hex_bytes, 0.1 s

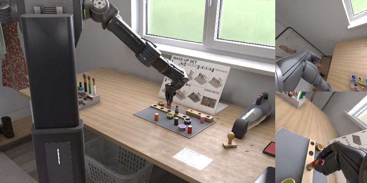R 185 667 1567, 0 100 -1, -34 1 94, 9, tips 13 26 104, 19 49 105, 5 47 106, -8 34 51, -18 33 46. L -489 160 1830, 0 100 0, 13 0 -99, 81, tips 13 10 103, 18 -89 104, 3 -90 105, -11 -90 102, -24 -88 86. Base. Camera 1511, 0 36 93, 100 0 0

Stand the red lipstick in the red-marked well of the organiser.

8858AD74B8067F97CDFFF8008137F38087EF7F38047EF7F08018057F17FE8077EF800800800800800800000800800800800800800800800800800800800800800800800800800
